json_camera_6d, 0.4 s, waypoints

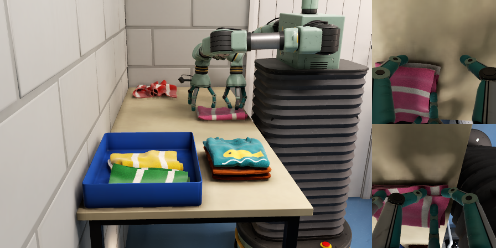R 231 -81 1769, 0 99 13, 88 6 -46, 34, tips 0 -25 147, 22 13 147, -21 13 146. L 60 -88 1766, -6 95 31, -60 -28 75, 115, tips 0 66 147, 57 -33 146, -57 -33 147. Base. Camera 506, 1 -95 -31
{"right": {"position": [0.231, -0.081, 1.769], "rotation": [0.466, -0.115, 0.878, 0.885, 0.059, -0.462], "gripper": 0.034, "thumb": [0.000, -0.025, 0.147], "index": [0.022, 0.013, 0.147], "middle": [-0.021, 0.013, 0.146]}, "left": {"position": [0.060, -0.088, 1.766], "rotation": [-0.795, 0.140, -0.590, -0.603, -0.279, 0.747], "gripper": 0.115, "thumb": [0.000, 0.066, 0.147], "index": [0.057, -0.033, 0.146], "middle": [-0.057, -0.033, 0.147]}, "base": [0.000, 0.000, 0.000]}

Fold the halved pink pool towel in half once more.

{"right": {"position": [0.231, -0.081, 1.769], "rotation": [0.466, -0.115, 0.878, 0.885, 0.058, -0.462], "gripper": 0.034, "thumb": [0.000, -0.026, 0.146], "index": [0.022, 0.013, 0.146], "middle": [-0.022, 0.013, 0.146]}, "left": {"position": [0.060, -0.075, 1.770], "rotation": [-0.795, 0.140, -0.590, -0.603, -0.279, 0.747], "gripper": 0.116, "thumb": [0.000, 0.066, 0.147], "index": [0.057, -0.033, 0.146], "middle": [-0.057, -0.032, 0.147]}, "base": [0.000, 0.000, 0.000]}
